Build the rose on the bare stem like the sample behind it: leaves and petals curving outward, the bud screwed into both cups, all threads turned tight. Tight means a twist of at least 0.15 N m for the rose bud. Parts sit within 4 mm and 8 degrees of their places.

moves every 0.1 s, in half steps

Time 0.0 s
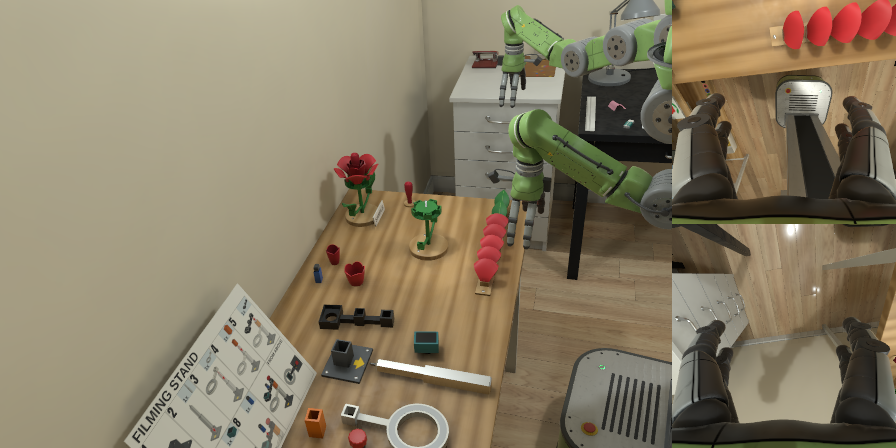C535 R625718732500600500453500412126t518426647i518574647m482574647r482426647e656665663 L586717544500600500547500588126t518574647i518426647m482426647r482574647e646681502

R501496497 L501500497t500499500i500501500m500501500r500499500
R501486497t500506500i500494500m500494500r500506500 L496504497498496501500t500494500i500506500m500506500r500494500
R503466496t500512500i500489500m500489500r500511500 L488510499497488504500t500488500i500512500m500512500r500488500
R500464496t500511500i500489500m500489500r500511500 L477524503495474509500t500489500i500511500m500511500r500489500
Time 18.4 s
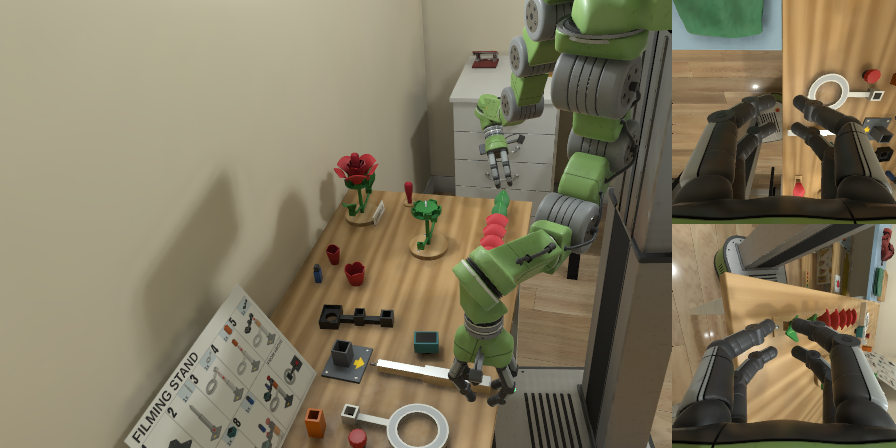C535 R598754652503567426475429434017t518483647i518516646m482516646r482484646e604678629 L535711420500600500407500537018t518517646i518483647m482483647r482517647e585669475

R501446472e502410478
R501444472e502410478
Re502410478
Re502410478
Re502410478
Re502410478
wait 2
R500444484510502501500e502410480
R498448498514502500500e500414486
R495460529524502501500e500422496
R492466557536502502500e500428500
R494464541543502503500e504436463
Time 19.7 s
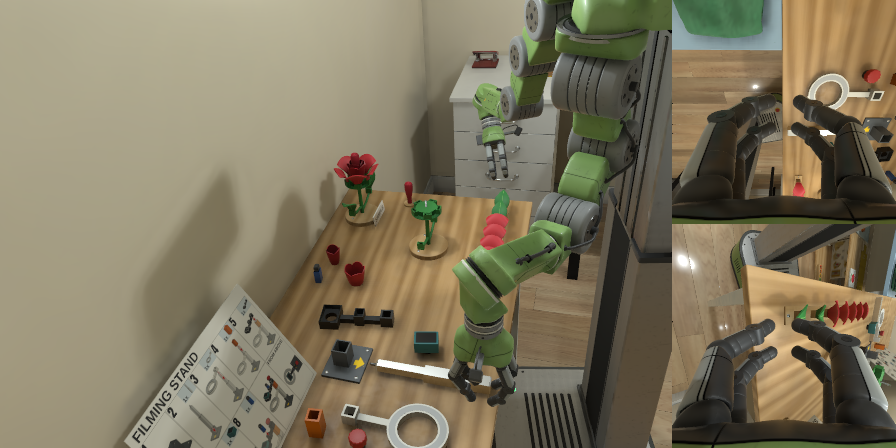C535 R597750661502577436475438426017t518483647i518516646m482516646r482484646e604677629 L535711420500600500407500537018t518517646i518483647m482483647r482517647e585669475

R500464496537502504500e509438433
R506464461514502500500e506432445
R511468430488500497500e503418474
R511466418472498497500e500402498
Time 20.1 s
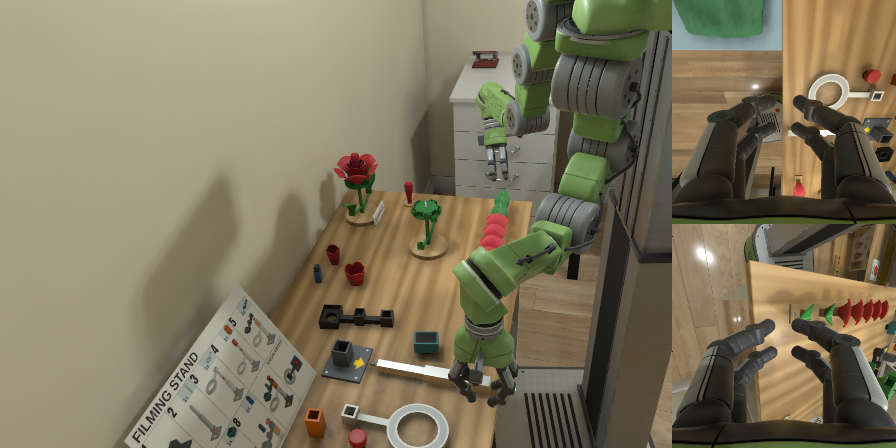C535 R597752656500581442474444422017t518483647i518516646m482516646r482484646e605683619 L535711420500600500407500537018t518517646i518483647m482483647r482517647e585669475

R510456421470498497500e498366514
R511442432480498498500e500376498
R509436437494498499500e503392468
Re505400453
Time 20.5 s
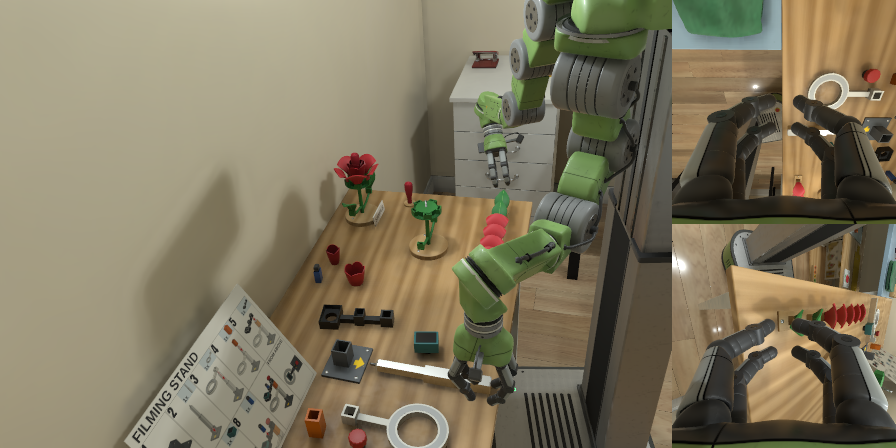C535 R597754653501572431474433430017t518483647i518516646m482516646r482484646e605680626 L535711421500600500407500537018t518517646i518483647m482483647r482517647e585669475

R511434432e505400455
Re505400455
Re505400455
Re505400455
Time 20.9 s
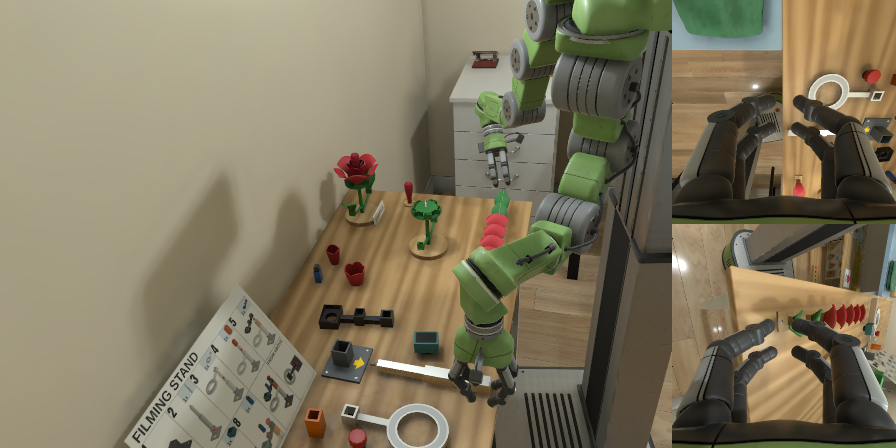C535 R597754653501572431474434430017t518483647i518516646m482516646r482484646e605680626 L535711420500600500407500537018t518517646i518483647m482483647r482517647e585669475

Re505400455
Re505400455
Re505400455
Re505400455
Re505400455
Re505400455
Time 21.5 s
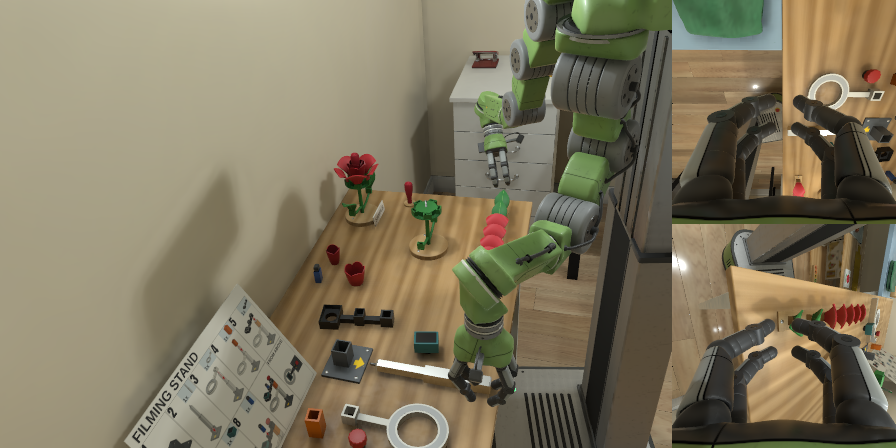C535 R597754653501572431474434430017t518483647i518516646m482516646r482484646e605680626 L535711420500600500407500537018t518517646i518483647m482483647r482517647e585669475

R502498500500500500500
hold
hold
R500500498
hold
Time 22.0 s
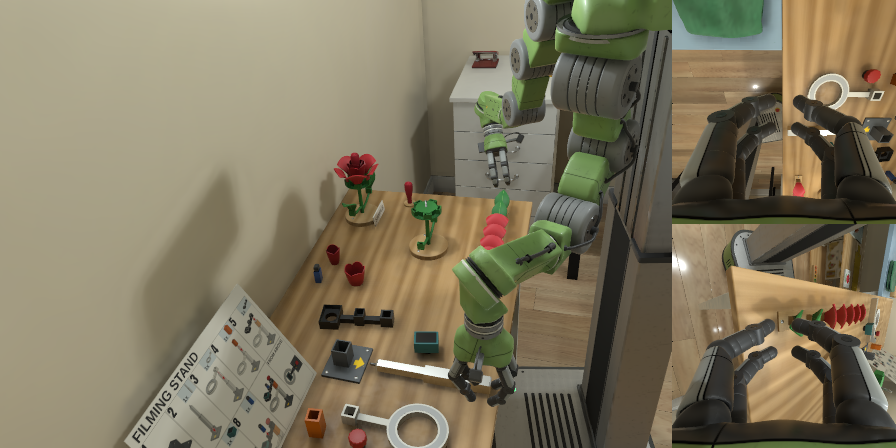C535 R597754653501572431474433430017t518483647i518516646m482516646r482484646e605680626 L535711420500600500407500537018t518517646i518483647m482483647r482517647e585669475

hold
R502498500
R502500504
R503502508502500500500
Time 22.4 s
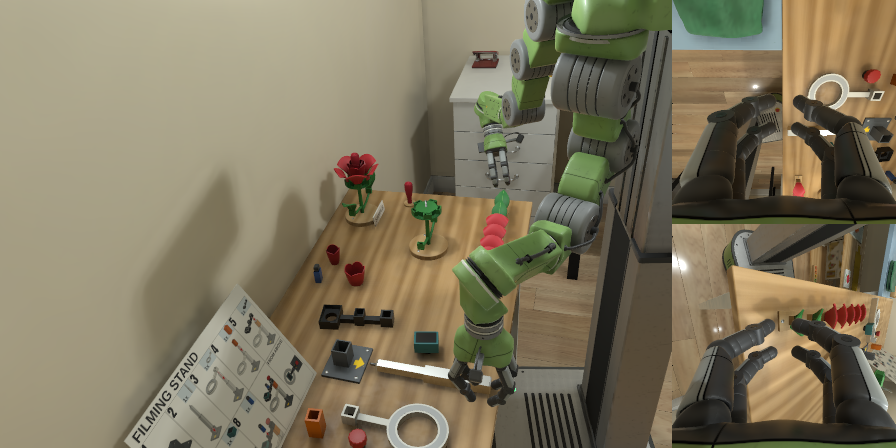C535 R597754654501572431474434430017t518483647i518516646m482516646r482484646e604679626 L535711420500600500407500537018t518517646i518483647m482483647r482517647e585669475

R503504512504498500500
R504504516504498500500
R502502520506498501500
R503500524508498501500
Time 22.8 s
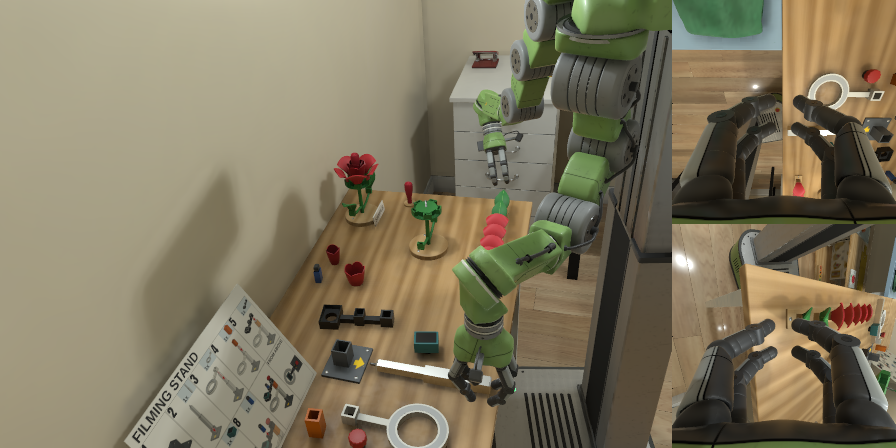C535 R598755658502575434475436427017t518483647i518516646m482516646r482484646e604678629 L535711420500600500407500537018t518517646i518483647m482483647r482517647e585669475

R502498522508498501500
R500496522508500501500e499484510
R500494520510500501500e499478508
R500490520510500501500e499474506
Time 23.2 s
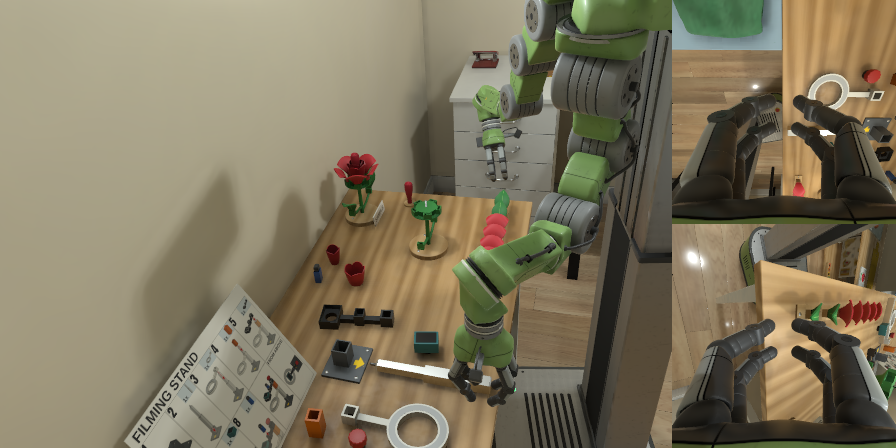C535 R598754663502578438476440424017t518483647i518516646m482516646r482484646e604676631 L535711420500600500407500537018t518517646i518483647m482483647r482517647e585669475

R500490514510502501500e500468504
R499488510510502501500e500462502
R498488504510502501500e500456500
R498490502e500450502
